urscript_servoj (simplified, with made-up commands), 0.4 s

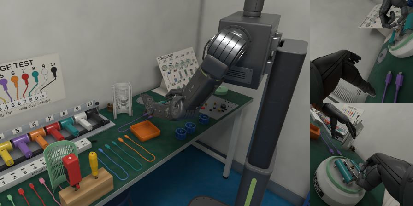R joints 11 46 -49 72 26 13 26, 492 -269 851, 40 27 -88, 82 32 47, 0, tips 14 31 90, 15 48 92, 5 36 59, -8 34 53, -18 33 48. L joints 22 -4 -41 46 -8 13 -1, 565 -94 885, 65 -27 -71, -40 68 -62, 81, tips 13 10 103, 18 -89 104, 3 -90 105, -11 -90 102, -24 -88 86. Torso joints 915. Base. Camera -105 964 1582, 43 -76 -48, -86 -51 2
right: servoj([0.1877, 0.7954, -0.8607, 1.2532, 0.4508, 0.2344, 0.4460])
right: rq_move(255)
right: set_thumb([0.014, 0.031, 0.090])
right: set_index([0.015, 0.048, 0.092])
right: set_middle([0.005, 0.036, 0.059])
right: set_ring([-0.008, 0.034, 0.053])
right: set_little([-0.018, 0.033, 0.048])
left: servoj([0.3899, -0.0751, -0.7136, 0.7968, -0.1363, 0.2345, -0.0179])
left: rq_move(0)
left: set_thumb([0.013, 0.010, 0.103])
left: set_index([0.018, -0.089, 0.104])
left: set_middle([0.003, -0.090, 0.105])
left: set_ring([-0.011, -0.090, 0.102])
left: set_little([-0.024, -0.088, 0.086])
set_torso([0.915])
set_base([0.000, 0.000, 0.0000])

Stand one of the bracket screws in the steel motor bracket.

right: servoj([0.1913, 0.7929, -0.8646, 1.2461, 0.4498, 0.2382, 0.4479])
right: set_thumb([0.015, 0.031, 0.089])
right: set_index([0.016, 0.046, 0.091])
right: set_middle([0.005, 0.037, 0.059])
set_base([0.000, 0.000, 0.0002])
